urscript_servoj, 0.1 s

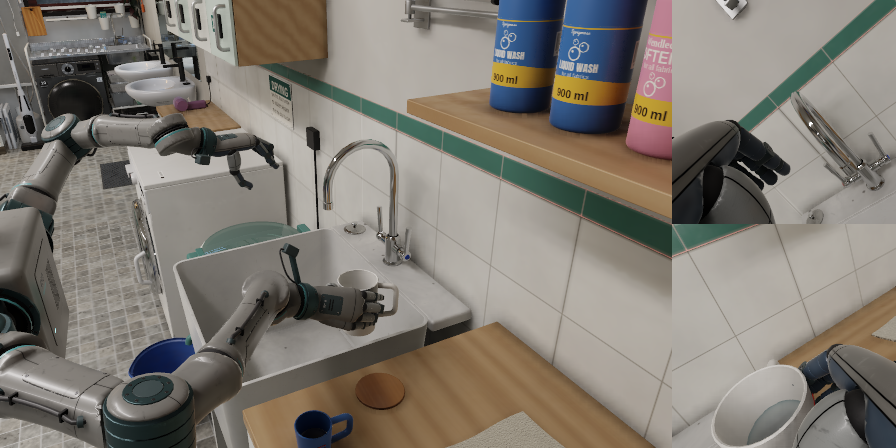R joints 92 52 79 111 6 60 -43, 663 -91 1005, 58 64 -50, 74 -68 -1, 70, tips 14 5 123, 21 91 122, 4 89 123, -13 86 119, -28 86 105. L joints 142 65 62 124 32 86 -131, 564 225 1172, 46 11 -88, -87 -18 -47, 60, tips 15 -10 122, 21 -85 123, 4 -85 123, -12 -86 120, -27 -87 105. Torso joints 787. Camera 310 -896 1593, 32 84 -44, 93 -37 -3
servoj([1.6132, 0.9082, 1.3809, 1.9309, 0.0994, 1.0546, -0.7447]) # right
rq_move(64) # right
set_thumb([0.014, 0.005, 0.123]) # right
set_index([0.021, 0.091, 0.122]) # right
set_middle([0.004, 0.089, 0.123]) # right
set_ring([-0.013, 0.086, 0.119]) # right
set_little([-0.028, 0.086, 0.105]) # right
servoj([2.4739, 1.1419, 1.0882, 2.1686, 0.5509, 1.4978, -2.2888]) # left
rq_move(92) # left
set_thumb([0.015, -0.010, 0.122]) # left
set_index([0.021, -0.085, 0.123]) # left
set_middle([0.004, -0.085, 0.123]) # left
set_ring([-0.012, -0.086, 0.120]) # left
set_little([-0.027, -0.087, 0.105]) # left
set_torso([0.787])

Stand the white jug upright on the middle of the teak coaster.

servoj([1.6310, 1.0660, 1.3687, 1.9852, 0.1650, 0.9229, -0.7699]) # right
rq_move(104) # right
set_thumb([0.016, 0.037, 0.117]) # right
set_index([0.021, 0.073, 0.123]) # right
set_middle([0.004, 0.080, 0.122]) # right
set_ring([-0.012, 0.081, 0.119]) # right
servoj([2.5004, 1.1881, 1.0795, 2.1867, 0.5715, 1.5155, -2.3369]) # left
rq_move(90) # left
set_index([0.021, -0.085, 0.124]) # left
